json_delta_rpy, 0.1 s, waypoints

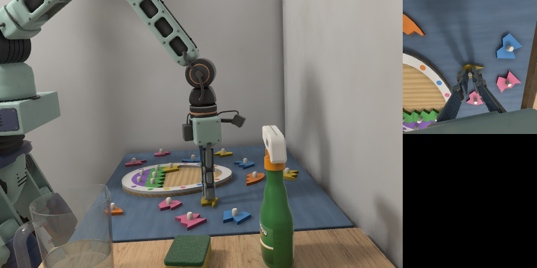R 545 -163 34, 0 0 -100, 18 -98 0, 12. Base. Camera 542 -1088 373, -1 98 -21, 100 -1 -6

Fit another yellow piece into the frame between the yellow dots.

{"arm": {"position": {"x": -2.1, "y": 4.2, "z": 28.2}, "rotation": {"roll": -0.1, "pitch": -0.1, "yaw": -0.1}, "grip": 0.00}, "base": {"forward": -0.6, "left": -0.1, "turn_left": 0.0}}
